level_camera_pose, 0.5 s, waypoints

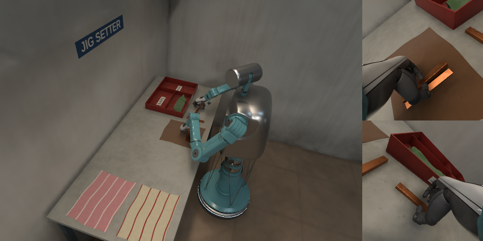R 235 1280 1629, 1 100 0, -90 0 45, 16, tips 17 25 107, 17 69 108, 6 43 74. L 134 1279 1303, 37 93 6, 91 -34 -25, 5, tips 17 -31 108, 18 -57 109, 6 -45 63. Base. Camera 1292, 4 66 75, 100 -6 0
R559820657501600500410500545016t500500500i500500500m500500500 L534820576537593506591466475005t500500500i500500500m500500500 B500500500

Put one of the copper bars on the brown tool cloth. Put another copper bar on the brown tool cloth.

R559822658500600501410500545016 L533821576537593505590466472000t500496497i502512492
